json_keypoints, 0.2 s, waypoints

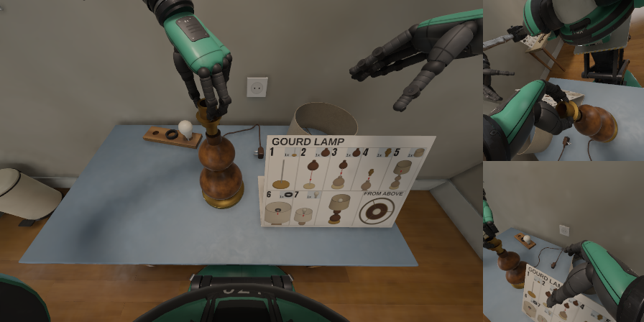R 422 -241 400, -11 57 -82, 99 17 -1, 96, tips 15 -12 123, 21 106 124, 4 106 125, -13 107 122, -28 104 102. L 419 71 357, -1 0 -100, 69 73 -1, 30, tips 16 -24 124, 24 -68 125, 6 -70 125, -10 -43 57, -22 -41 52. Base. Head 0 45. Camera 142 0 549, 60 0 -80, 0 -100 0
{"right": {"points": [435.1, -308.6, 498.2, 365.1, -250.3, 400.9, 479.4, -230.7, 399.6], "thumb": [15.0, -12.1, 123.1], "index": [21.1, 105.7, 124.2], "middle": [4.0, 106.3, 125.3], "ring": [-12.5, 106.7, 121.6], "little": [-28.1, 104.4, 102.2]}, "left": {"points": [420.2, 70.4, 476.7, 436.0, 88.9, 356.5, 401.4, 52.3, 356.9], "thumb": [16.3, -24.0, 124.1], "index": [23.9, -68.3, 125.1], "middle": [5.8, -70.4, 125.2], "ring": [-9.9, -42.5, 56.7], "little": [-22.0, -41.2, 51.7]}, "base": [0.0, 0.0, 0.000], "head": [0.001, 0.785]}

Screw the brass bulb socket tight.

{"right": {"points": [434.9, -308.9, 498.4, 365.0, -250.5, 401.1, 479.3, -231.0, 399.8], "thumb": [14.9, -12.0, 123.1]}, "left": {"points": [419.6, 70.2, 477.2, 431.1, 83.0, 357.2, 407.1, 57.6, 357.3], "thumb": [15.9, -35.0, 121.5], "index": [23.4, -63.3, 124.2], "middle": [5.8, -65.2, 124.0], "ring": [-9.9, -42.6, 56.2], "little": [-21.9, -41.2, 51.2]}, "base": [0.0, -0.2, 0.000]}
